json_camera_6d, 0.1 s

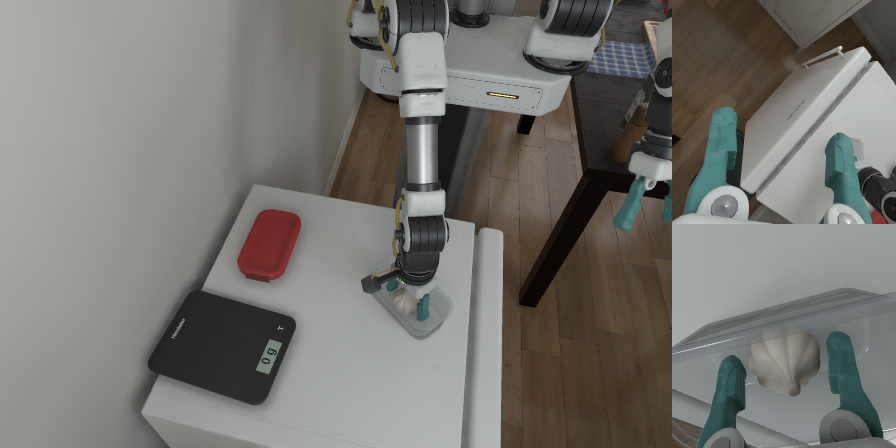R 134 140 896, -1 65 76, -62 -60 51, 66. L 434 -9 668, -1 91 42, -96 11 -27, 72. Camera 798, 1 -65 -76
{"right": {"position": [0.134, 0.140, 0.896], "rotation": [-0.788, 0.459, -0.410, -0.615, -0.601, 0.510], "gripper": 0.066}, "left": {"position": [0.434, -0.009, 0.668], "rotation": [0.290, 0.408, -0.866, -0.957, 0.112, -0.267], "gripper": 0.072}}

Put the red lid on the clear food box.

{"right": {"position": [0.134, 0.135, 0.891], "rotation": [-0.788, 0.459, -0.410, -0.615, -0.601, 0.510], "gripper": 0.066}, "left": {"position": [0.434, -0.009, 0.668], "rotation": [0.290, 0.408, -0.866, -0.957, 0.112, -0.267], "gripper": 0.072}}
